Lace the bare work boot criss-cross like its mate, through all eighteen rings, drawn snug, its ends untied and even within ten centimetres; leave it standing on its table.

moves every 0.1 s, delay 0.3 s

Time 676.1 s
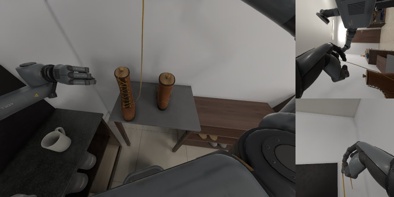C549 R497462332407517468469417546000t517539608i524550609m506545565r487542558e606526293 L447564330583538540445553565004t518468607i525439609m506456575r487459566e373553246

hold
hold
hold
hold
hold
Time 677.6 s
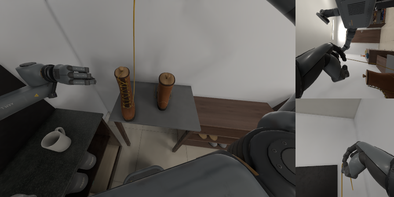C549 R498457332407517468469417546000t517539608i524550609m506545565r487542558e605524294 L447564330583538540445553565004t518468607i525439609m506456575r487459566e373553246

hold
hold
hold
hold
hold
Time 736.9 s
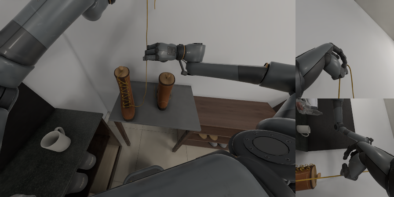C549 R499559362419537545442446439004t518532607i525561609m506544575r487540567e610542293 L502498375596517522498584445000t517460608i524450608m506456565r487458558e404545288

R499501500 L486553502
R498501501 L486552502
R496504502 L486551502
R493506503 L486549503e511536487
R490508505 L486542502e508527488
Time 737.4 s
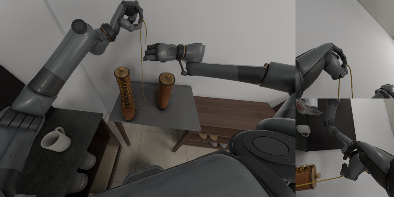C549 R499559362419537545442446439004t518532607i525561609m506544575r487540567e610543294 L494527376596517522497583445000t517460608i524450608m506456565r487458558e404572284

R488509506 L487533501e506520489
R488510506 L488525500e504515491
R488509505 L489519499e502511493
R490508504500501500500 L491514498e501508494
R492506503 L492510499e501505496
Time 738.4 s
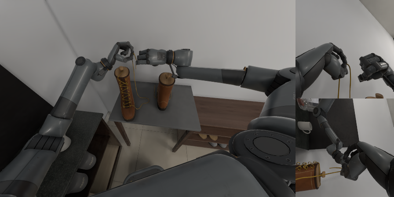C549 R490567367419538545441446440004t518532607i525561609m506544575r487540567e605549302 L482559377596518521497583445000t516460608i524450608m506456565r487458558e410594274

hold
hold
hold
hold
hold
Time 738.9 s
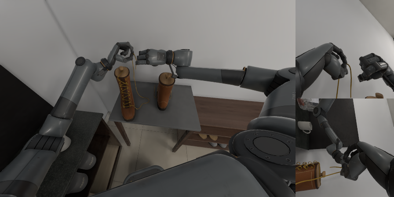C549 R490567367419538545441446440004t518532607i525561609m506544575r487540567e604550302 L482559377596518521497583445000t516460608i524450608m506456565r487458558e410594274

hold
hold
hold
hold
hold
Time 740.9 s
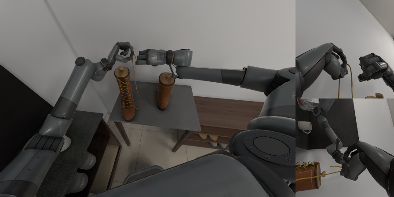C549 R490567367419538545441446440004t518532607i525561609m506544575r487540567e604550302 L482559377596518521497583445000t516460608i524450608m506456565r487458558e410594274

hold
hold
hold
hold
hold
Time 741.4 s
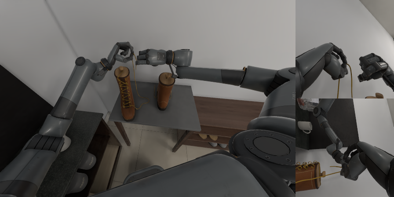C549 R490567367419538545441446440004t518532607i525561609m506544575r487540567e604550302 L482559377596518521497583445000t516460608i524450608m506456565r487458558e410594274

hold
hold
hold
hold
R500500501498502501500
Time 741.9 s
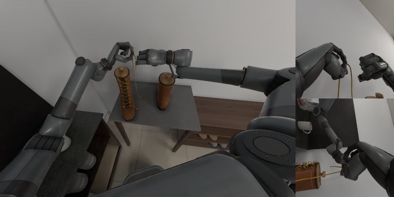C549 R490567367419538545441446440004t518532607i525561609m506544575r487540567e604550302 L482559377596518521497583445000t516460608i524450608m506456565r487458558e410594274

R499500502495504501500
R498500503492507502500
R497501505490510503500
R496502506490510503500
R494502507491509502500
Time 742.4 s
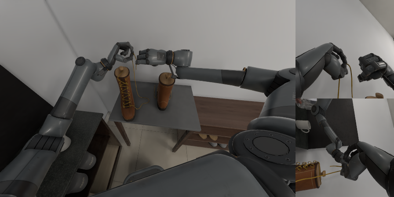C549 R490567368420538546440443444004t518532607i525561609m506544575r487540567e605550301 L482559377596518521497583445000t516460608i524450608m506456565r487458558e410594274

R493503507493506501500
R492505506497503501500
R493504505
R495503504
R497501502500500500500
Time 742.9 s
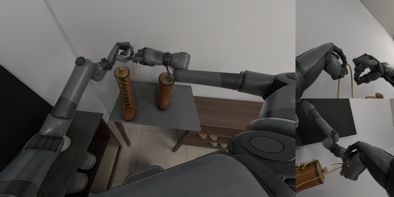C549 R487569372426544551435433464004t518532607i525561609m506544575r487540567e605554301 L482559377596518521497583445000t516460608i524450608m506456565r487458558e410594274

hold
hold
hold
hold
Rt500503500i500497500
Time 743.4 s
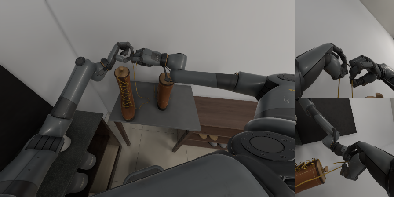C549 R485570373426543552436432465004t518532607i525561609m506544575r487540567e603556303 L482559377596518521497583445000t516460608i524450608m506456565r487458558e410594274

Rt500506500i500495500
hold
Ri500495500
Rt500502500i500495500
Rt500503500i500495500
Ri500495499
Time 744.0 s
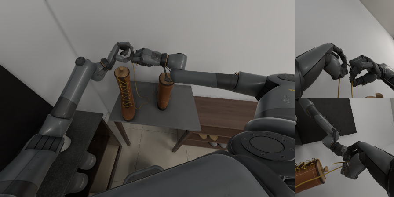C549 R485570373426543552436432465000t518537607i525557609m506544575r487540567e603556303 L482559377596518521497583445000t516460608i524450608m506456565r487458558e410594274

Rt500504500i500495499
Rt500502500i500497499
Rt500503498i500496498m500500499
Rt500505497i499494496m500500497r500500497
hold
Rm500500497r500500497
R499499498m500500497r500500497
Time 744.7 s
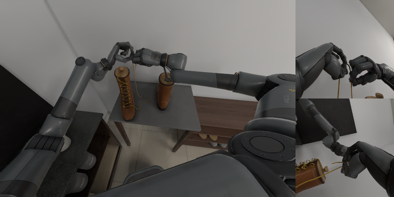C549 R485570373426543552436432465000t518538609i524552610m506544575r487540567e603556303 L482559377596518521497583445000t516460608i524450608m506456565r487458558e410594274

R498498496m500500497r500500497
R498497495m500500497r500500497
R498497495m500500497r500500497
Rm500500497r500501498
R499499498m500500497
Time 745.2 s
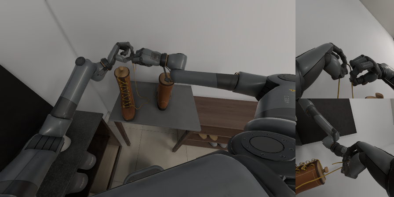C549 R485570372426543551436432465000t518538608i524552610m506544570r487540562e603556303 L482559377596518521497583445000t516460608i524450608m506456565r487458558e410594274

Rm500501498r500501499
Rr500501499
Rr500501499
hold
hold
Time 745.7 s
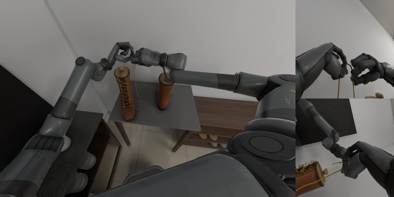C549 R484569371426544552436432465000t518538608i524552610m506544565r487541559e604556302 L482559377596518521497583445000t516460608i524450608m506456565r487458558e410594274

hold
Li500503499m500500501r500500501
Lt501500499i500498500m500500504r500501504
Lt501505499i501492500m500501507r500502507
Lt501507499i501490500m500501508r500502507
Lt501507499i501491500m500500506r500501505
Lt500504500i500496501r500500503
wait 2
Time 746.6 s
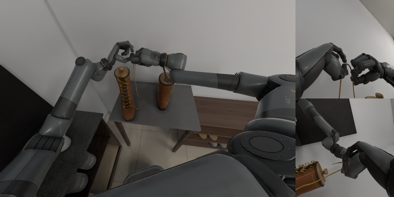C549 R484569371426543552436432465000t518538608i524552610m506545565r487542558e604556302 L482559377596518521497583445000t517464608i525444608m506457572r487460564e410594274

hold
hold
L499500499
L497500499500500502500
Re501496499 L496500499499500503500
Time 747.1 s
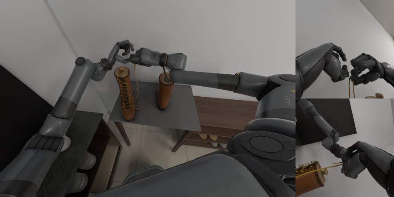C549 R484569371426543552436432465000t518538608i524552610m506545565r487542558e604556302 L482559377596518521497583445004t517468608i525439609m506456575r487460567e410594274

Re500490501
hold
R500500499e500493501 L495500499500500504500
R501501498499501501500 L487501497498500510500
R502505491498503504500 L482503494497499513500
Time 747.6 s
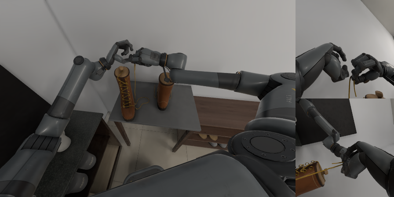C549 R484569371426543552436432465000t518538608i524552610m506545565r487542558e604554303 L481559377596520521495583444004t517468608i525440609m506456575r487460567e408593274

R503510483497505507500 L481506492496497514500
R506514477495508509500e514535477 L483510491496495512500e470478485
R508517473493510511500e514543469 L486516490497493509500e473482481
R508518470493511512500e512548464 L488519490498492507500
R508517471493511512500e509541464 L488520490498491506500
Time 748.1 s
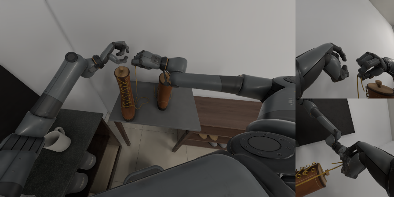C549 R485571367426541553438427470000t518538608i524552610m506545565r487542558e606558299 L474561375590537522482578441004t517468608i525440609m506456575r487460567e397585271

R507516472492511511500e508524470 L489521489499491506500
R506516473491512511500e507508479 L489522489499491505500
R505516476490511509500e503515478 L490521490499492504500
R503516482491510507500e491548460 L491517492500494504500
R503514486492509506500e478567444 L493515492500495503500
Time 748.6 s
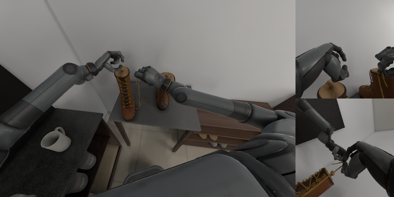C549 R489580352430533563452412492000t518538608i524552610m506545565r487542558e612578282 L467572370580550534481573435004t517468608i525440609m506456575r487460567e384576260

R505515488492510507500e472558442 L492517491500494503500
R503518488491511508500e470543447 L489520490500493503500
R500522491489512507500e469534452 L487522490501493503500
R499525493488512507500e469525459 L488522490501493503500
R498526495487512507500e470519463 L488522490501493503500
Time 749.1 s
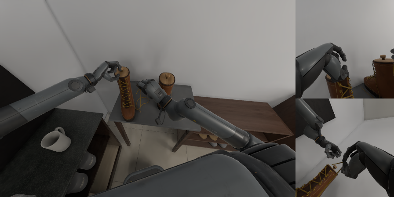C549 R491589342438534571467407516000t518538608i524552610m506545565r487542558e605601259 L461582365571555543485572432004t517468608i525440609m506456575r487460567e377562254

R499525496487512506500 L488522490501494503500
R499525496487512506500 L489523489501495502500
R499525495487512506500 L488523489501495502500e498503492
R498523495486512505500 L489522489502495501500
R498522496485511505500 L489522490502495500500
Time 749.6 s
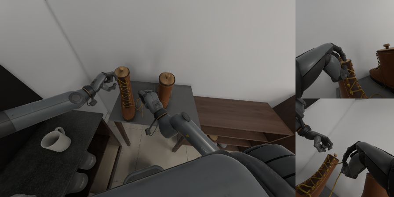C549 R491602339450543575486411543000t518538608i524552610m506545565r487542558e588615236 L454594360562558553490573432004t517468608i525440609m506456575r487460567e375556250

R498522498485511505500 L488523490502496500500
R497520500485511504500e479506495 L488523490502496500500
R494516503486511504500e485509511 L488523490502496499500
R491512507485511504500e488512525 L488523491502496499500
R489508512485510504500e484513535 L488523491502497499500
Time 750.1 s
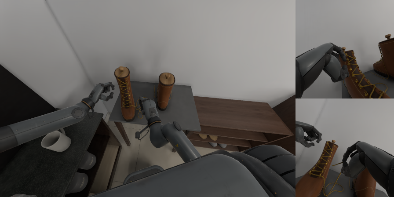C549 R490616337460558571507425566000t517538608i524552610m506545565r487542558e571618223 L448607355556557560495575434004t517468608i525440609m506456575r487460567e373560245

R486505516484510504500e479513540 L488523491502498498500
R484503517484510503500e475510544 L490522490502498497500
R484502517484509503500e474507545 L491522491502498497500
R484502516485508503500e473504542 L497520494501498498500
R483502515486507503500e473500538 L504516499501499499500
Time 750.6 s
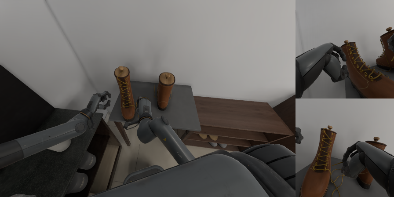C549 R485622341468574559527447580000t517538608i524552610m506545565r487542558e562624237 L441619350553553566501577437004t517468608i525440609m506456575r487460567e373567240

R481502512489506502500e478497534 L511513503501499499500
R480502508494504501500e482496525 L516510506
R482502504 L517508506
R487501502499500500500 L515506505
R492500501 L510504503
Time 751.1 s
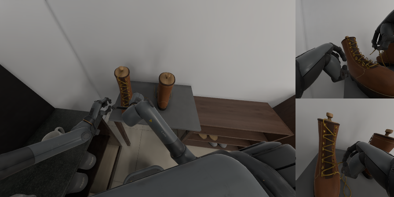C549 R476624349472586543542471586000t517538608i524552610m506545565r487542558e549625259 L441629348553550568505579439004t517468608i525440609m506456575r487460567e376574240

R497500500 L505502502
R499500500
hold
hold
hold
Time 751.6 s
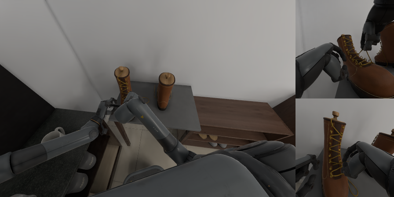C549 R470625350472587541543473586000t517538608i524552610m506545565r487542558e544624263 L447632350553549569506579439004t517468608i525440609m506456575r487460567e378579244

hold
R502501500500499503500
R504503501501497506500
R507506501501495510500 L501500500
R509507502501494513500e530502496
R508508502502494513500e534499502
R506509503501495510500e528498501
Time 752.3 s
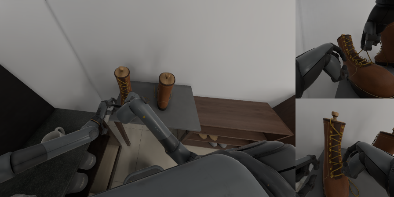C549 R470626350468585541542474587000t517538608i524552610m506545565r487542558e546625261 L447632350553549569506579439004t517468608i525440609m506456575r487460567e378579244

R503509502500496507500e515499498
R500508502
R498506502
R498504502
hold
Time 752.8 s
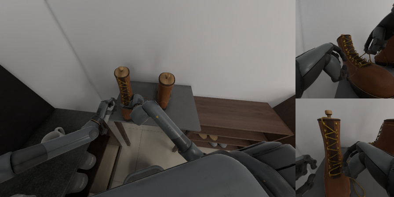C549 R473630351448576538538481590000t517538608i524552610m506545565r487542558e560625260 L447632350553550569506579439004t517468608i525440609m506456575r487460567e378579244

hold
hold
R500500500 L500500500498500498500
R499501501500500501500 L500500501495500496500
R497502501e502499504 L500500501491501493500
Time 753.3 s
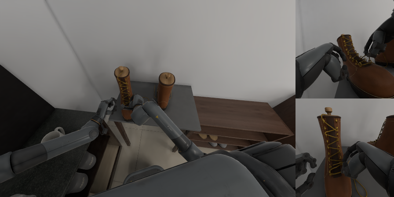C549 R472632352447576538538481590000t517538608i524552610m506545565r487542558e560625260 L447632350553549569506579439004t517468608i525440609m506456575r487460567e378579244

R496502501500499501500e504498508 L500500501488501490500
R496502501e505498509 L499500502487500489500
R496502500e503498509 L499501502486500488500
R495502499e500499506 L500501502486501488500
R495501500 L500501502486501488500
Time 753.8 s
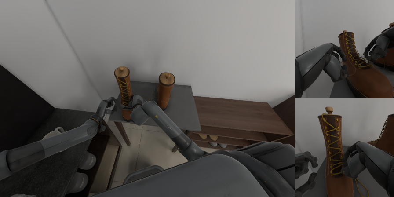C549 R471633353446575538538481591000t517538608i524552610m506545565r487542558e560624262 L447632351560552561514568428004t517468608i525440609m506456575r487460567e378577244

R495501499500501499500 L499501502485500488500
R494501499501501497500 L499500502485500488500
R492501499501502495500 L499501502486500488500
R492501499501503494500 L500502502486501488500
R492501499501503494500 L500501501487501489500
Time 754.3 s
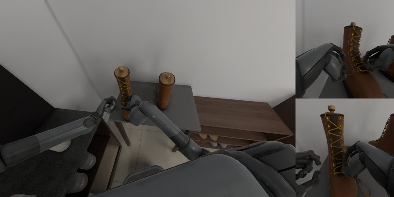C549 R469633352447576539538481590000t517538608i524552610m506545565r487542558e560624265 L448633351573551546527541413004t517468608i525440609m506456575r487460567e377574246

R494501499501502494500 L500501501489500490500
R497500500 L499501501492500493500
R498500500 L500500501495500496500
R499500500500500499500
hold
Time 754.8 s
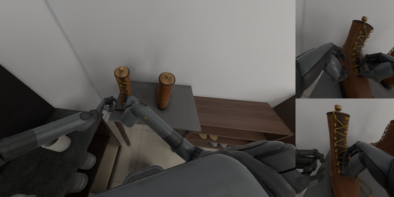C549 R465634352457580542539475588000t517538608i524552610m506545565r487542558e554624267 L448633352583544534532513406004t517468608i525440609m506456575r487460567e377571247

hold
hold
L503500500501502502500t500498500i500501500
L506500501503504504500
L510501503504506507500
L513502504505507508500
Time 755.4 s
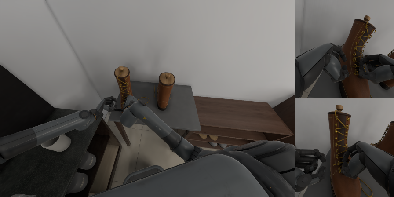C549 R465634352458580542539475588000t517538608i524552610m506545565r487542558e553624267 L448633352584543533532509406004t517468608i525440609m506456575r487460567e377570248

L513502505505506507500
L512503503503504505500
L508503502
L504502502
L502501501
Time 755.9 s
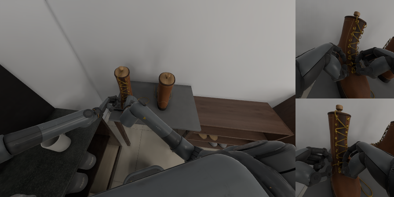C549 R465634352458580542539475588000t517538608i524552610m506545565r487542558e553624267 L453634353582551528521519404001t517466608i525440609m506456575r487460567e378572252

hold
hold
hold
L501501500
L502501501
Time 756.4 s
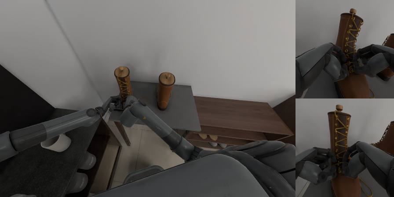C549 R465634352458580542539475588000t517538608i524552610m506545565r487542558e553624267 L456635354581552527519521404001t517466608i525440609m506456575r487460567e379571254

L502501501
L502501501
L500500500
hold
hold
hold
